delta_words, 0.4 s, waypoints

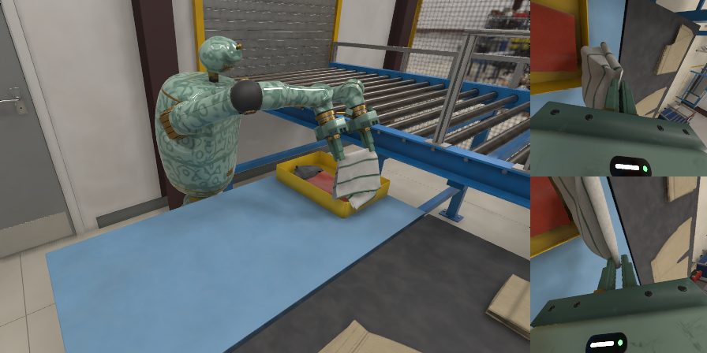R 257 395 911, 33 84 -43, 43 -54 -72, 11. L 383 392 989, 34 84 -41, 44 -53 -72, 4. Base. Camera 655, 1 46 89, 100 -3 0

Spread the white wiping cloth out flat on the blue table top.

R left 1 near 1 tipaway 0 close 5 L left 1 near 1 tipaway 0 close 4 B508524557
